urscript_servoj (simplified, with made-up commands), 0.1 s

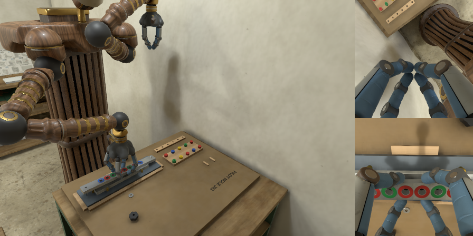R joints 51 84 -115 132 68 -78 52, 459 -186 88, -1 -4 -100, 83 55 -3, 54, tips 0 -37 178, 35 -2 178, -3 37 178, -37 2 178. L joints -61 107 31 135 -148 -112 -6, 289 252 622, 0 0 -100, 0 -100 0, 10, tips 0 14 179, 14 0 178, 0 -15 179, -14 0 178. Torso joints 416. Base. Camera 1169 -782 867, -49 74 -46, 82 57 4
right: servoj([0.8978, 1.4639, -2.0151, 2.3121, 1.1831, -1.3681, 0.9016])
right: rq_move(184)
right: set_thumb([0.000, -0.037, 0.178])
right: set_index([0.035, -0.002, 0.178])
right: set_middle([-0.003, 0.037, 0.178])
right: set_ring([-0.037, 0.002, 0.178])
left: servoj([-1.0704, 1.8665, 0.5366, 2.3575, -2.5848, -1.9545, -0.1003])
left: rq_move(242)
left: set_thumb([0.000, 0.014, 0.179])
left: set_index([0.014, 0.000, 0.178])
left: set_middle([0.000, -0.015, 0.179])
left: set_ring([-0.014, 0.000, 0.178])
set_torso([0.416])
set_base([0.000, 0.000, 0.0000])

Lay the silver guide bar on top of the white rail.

right: servoj([0.8989, 1.4675, -2.0092, 2.3160, 1.1890, -1.3704, 0.9010])
right: rq_move(203)
right: set_thumb([0.000, -0.025, 0.173])
right: set_index([0.022, 0.004, 0.173])
right: set_middle([0.004, 0.023, 0.172])
right: set_ring([-0.022, -0.007, 0.172])
left: set_index([0.015, 0.000, 0.179])
left: set_ring([-0.015, 0.000, 0.179])
set_base([0.000, 0.000, 0.0001])
